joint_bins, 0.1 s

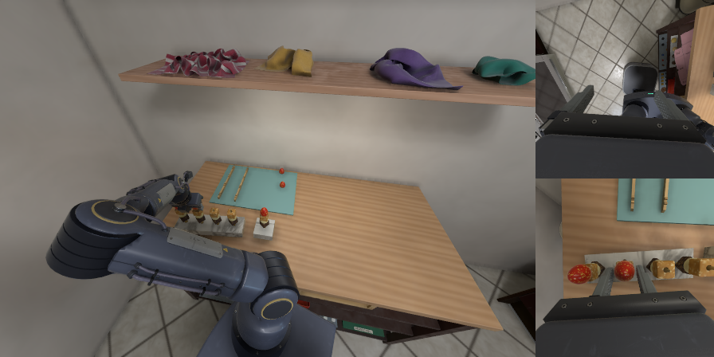R joints -37 61 -79 100 41 40 22, 497 -366 953, 13 -32 -94, -92 -39 0, 41. L joints -12 3 6 78 -20 105 13, 370 247 1284, 0 0 -100, 0 -100 0, 110. Torso joints 558. Base. Head -64 43. Camera 9 -74 1576, 32 -65 -69, -90 -44 0

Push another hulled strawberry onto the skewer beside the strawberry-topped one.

129 127 128 126 127 132 128 99 128 128 128 128 128 128 128 255 128 128 128 128 128 128
